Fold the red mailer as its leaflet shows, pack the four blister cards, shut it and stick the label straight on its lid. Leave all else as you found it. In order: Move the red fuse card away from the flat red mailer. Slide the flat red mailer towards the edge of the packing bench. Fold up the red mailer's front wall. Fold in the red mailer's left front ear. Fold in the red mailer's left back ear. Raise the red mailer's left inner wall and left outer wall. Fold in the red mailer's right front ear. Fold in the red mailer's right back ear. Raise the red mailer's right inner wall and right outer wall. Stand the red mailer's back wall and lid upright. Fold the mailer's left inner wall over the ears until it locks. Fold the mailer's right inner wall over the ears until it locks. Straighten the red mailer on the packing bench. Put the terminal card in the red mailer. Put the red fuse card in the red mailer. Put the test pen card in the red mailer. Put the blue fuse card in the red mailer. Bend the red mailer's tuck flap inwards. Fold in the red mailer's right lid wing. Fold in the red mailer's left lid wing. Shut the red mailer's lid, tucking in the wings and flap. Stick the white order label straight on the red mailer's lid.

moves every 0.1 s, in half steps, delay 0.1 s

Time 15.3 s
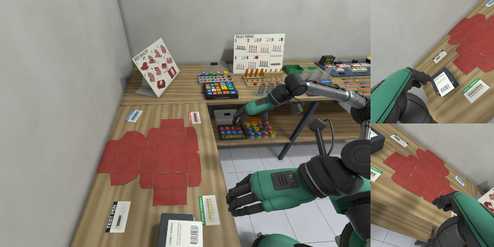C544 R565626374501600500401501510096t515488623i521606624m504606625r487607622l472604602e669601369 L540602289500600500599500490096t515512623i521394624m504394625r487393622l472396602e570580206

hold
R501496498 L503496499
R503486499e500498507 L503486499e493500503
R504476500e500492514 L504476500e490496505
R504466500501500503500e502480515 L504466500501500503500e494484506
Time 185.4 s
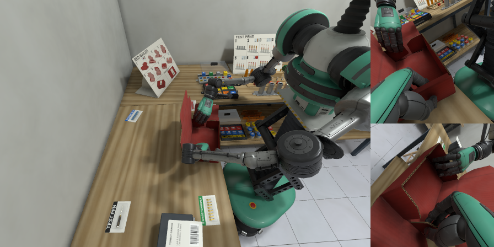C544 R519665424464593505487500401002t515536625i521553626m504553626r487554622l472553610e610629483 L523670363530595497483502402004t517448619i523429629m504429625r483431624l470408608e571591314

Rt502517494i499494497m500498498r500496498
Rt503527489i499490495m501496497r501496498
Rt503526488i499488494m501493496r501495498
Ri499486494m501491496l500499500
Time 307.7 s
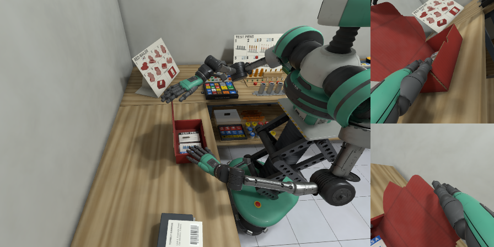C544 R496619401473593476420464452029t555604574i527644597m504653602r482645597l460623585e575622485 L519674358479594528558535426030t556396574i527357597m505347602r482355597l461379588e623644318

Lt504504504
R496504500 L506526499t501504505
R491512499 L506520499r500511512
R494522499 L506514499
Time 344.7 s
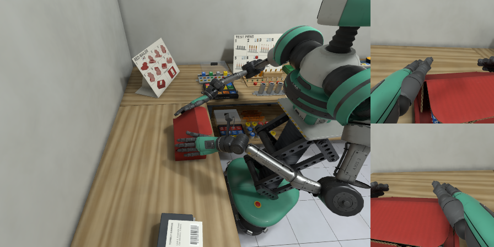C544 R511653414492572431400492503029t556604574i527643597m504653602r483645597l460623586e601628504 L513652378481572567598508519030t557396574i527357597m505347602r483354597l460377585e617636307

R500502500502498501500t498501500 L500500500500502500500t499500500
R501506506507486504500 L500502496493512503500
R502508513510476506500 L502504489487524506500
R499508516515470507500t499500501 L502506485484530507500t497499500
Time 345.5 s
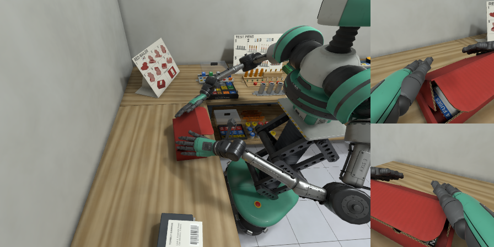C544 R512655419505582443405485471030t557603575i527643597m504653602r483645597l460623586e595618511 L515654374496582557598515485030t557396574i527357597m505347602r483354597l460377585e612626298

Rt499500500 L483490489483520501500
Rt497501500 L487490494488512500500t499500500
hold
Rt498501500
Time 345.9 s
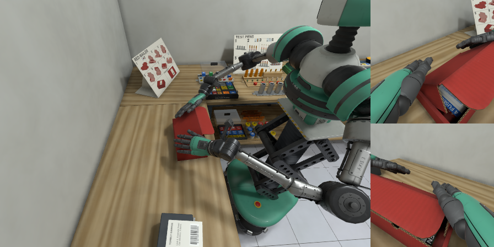C544 R511655420506583444407485468030t556604575i527643597m504653602r483645597l460623586e595617511 L512653372501587550596513474029t555396574i527357597m505347602r483354597l460377585e607623298

hold
L498502503
R500502500t499501499 L483510527493504493500
L468520555483510485500
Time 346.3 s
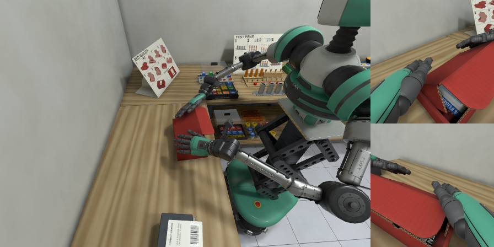C544 R512655419505583444407484468029t555604575i527643597m504653602r483645597l460623586e595617511 L511654374503588548596511473029t555396574i527357597m504347602r483354597l460377585e604624300

L462522568478512482500
Rt499500500 L465524568478512482500
Rt499500500 L481530557483510485500
R500498504498498499500 L499534544487506487500
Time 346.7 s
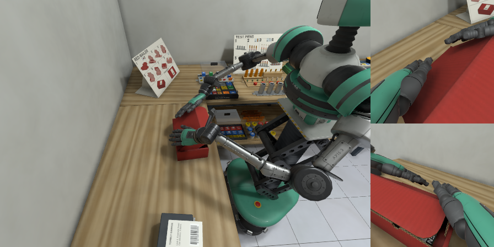C544 R512656420505583444407485468029t555604574i527643597m504653602r483645597l460623586e595617511 L505660387520592534593493464029t555396574i527357597m505347602r483354597l460377585e588623315

R499476528494490501500 L505524522
R505454553495480504500t499500501 L503508507
R530450554505476508500t501500501 Lt499500500
R557460545517478511500 Li500502502
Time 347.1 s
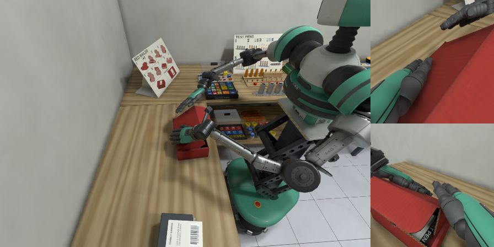C544 R514648428510583445412482457029t555604574i527643597m504653602r483645597l460623586e598610517 L505663390522592531593490464030t555396574i527355595m505347602r483354597l460377585e586623318

R570470539523478512500 Lt501500500
R573470538523478512500t501500500 Li500502502
R573470538524478510500 L503502499498502499500t501500501i500502503
R574470537524476510500 Lt498500501
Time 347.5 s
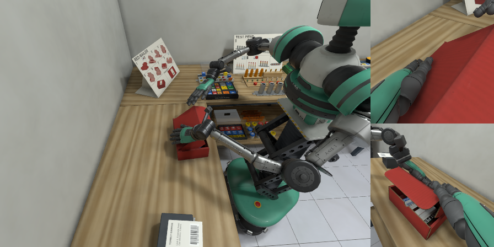C544 R530642438509592462421483441030t557604574i527643597m504653602r483645597l460623586e607595526 L505663390523592531592490463030t557396574i527356595m505347602r483354597l460377585e586623318

R574472537524476510500t497501500
R571474530524478510500 Lt499500501
R558484494519484507500
R543496454514488504500t502499500 Lt497499500
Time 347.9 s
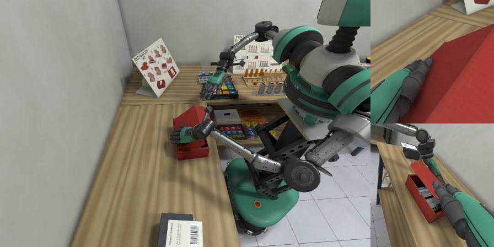C544 R544637443506598479433488427029t554605574i527643597m504653602r483645597l460623586e615579530 L505663390523592531592490463030t556396575i527356596m505347602r483354597l460377585e586623318

R526506424t502499500 Lt499500500
R511512410
R504510418
R502506433 Lt499500500
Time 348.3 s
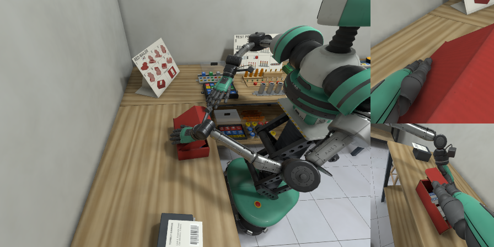C544 R548639426506598482435491425030t556604574i527643597m504653602r483645597l460623586e605599525 L505663390523592531592490463030t555396574i527356596m505347602r483354597l460377585e586623318

R504506448 Li499502502
R503504462 Lt501500500
R501502479
Lt501500500i499502502
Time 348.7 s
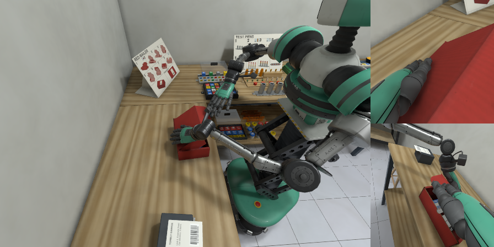C544 R548640417506598482435491425030t556604574i527643597m504653602r483645597l460623586e599608519 L505663390523592531592490463029t555396574i527356597m505347602r483354597l460377585e586623318

hold
hold
R499512502 L503502502
R497526505 L505502503
R497532505 L507500504
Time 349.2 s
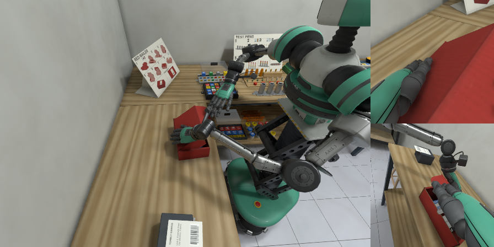C544 R548642417506598482435491425030t556604574i527643597m504653602r483645597l460623586e600608519 L506663390523592531592490463029t555396574i526356597m505347602r483354597l460377585e587623318

R497532505 L507500504i500502503
R493528503 Lt501500500
R490524501
R488522497r499499501 Li501501501
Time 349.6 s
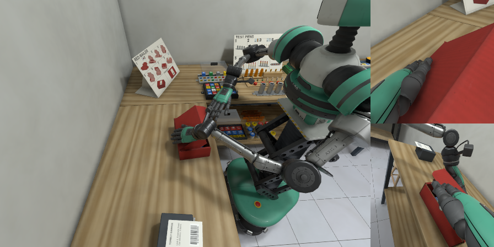C544 R547649418506598482435490425030t556604574i527643597m504653602r484646596l460623586e601610519 L507663391523592531592490463029t555396574i526356597m505347602r483354597l460377585e587623318

R485520498 Lt502501500
R482520498r498499501 L502502501500500500500t501501501
R482520498r497499502 L502504501501500503500i501502502
R485522498r496499502 L500508500497502508500
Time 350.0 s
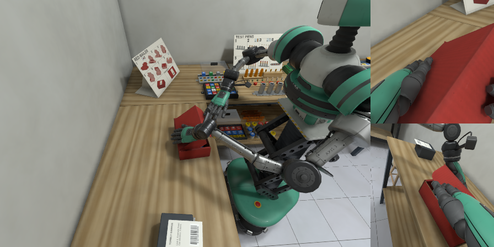C544 R544653418506598482435490425030t556604574i527643597m504653602r485645597l460623586e600612517 L507663391522592531593490464030t556396574i526356596m505347602r483354597l460377585e587624318

R488524497 L500510500497502512500i502503502
R491522499r495498502 L502514501497500517500
R496520500r495497503 L500518500496500521500t500500501i502503503
R500520500r494498502 L500518500495502523500i502501502
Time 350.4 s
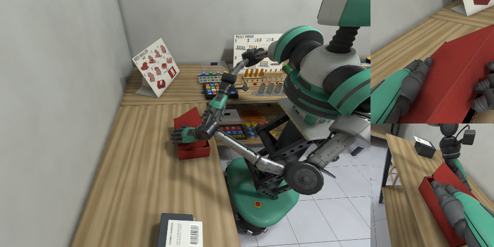C544 R542657417505598482435489424030t556604574i527643597m504653602r485644600l460623586e600614516 L506665391512595530593499464029t556396575i527357596m505347602r483354597l460377585e590626316

R502520501r494499500 L500518500495502523500t501500500i501501502
R501520503r493501498 L498520499496502521500i501503504
R501516503 L498518499497502520500i501503503
R499508502r494504495l499501498 L500514500t499500501i501503503
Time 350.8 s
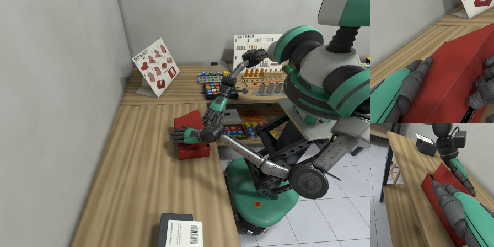C544 R543662417506598482436490424030t556604574i527643597m504653602r483641602l461622586e601615516 L505668390497596527592513463030t557396574i527356597m505347602r483354597l460377585e594628314

R497502501
Rr494505494
Rr494505493l500499500 Lt501501501
R496498502r494506492l500499501 L502508501498500503500
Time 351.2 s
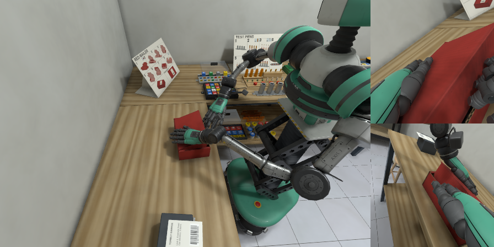C544 R544663418506598482436490424030t556604574i527643597m504653602r483642601l460621588e602615516 L504669391494596527592516463029t556396574i527357597m505347602r483354597l460377585e595628314

R502504504l500502497 L502516501496500514500
R507510507r494504494 L502524501494502525500i500502503
R509502520r495504495 L500524500493502526500i500502503
R506488532 L499520502495500520500i500502503
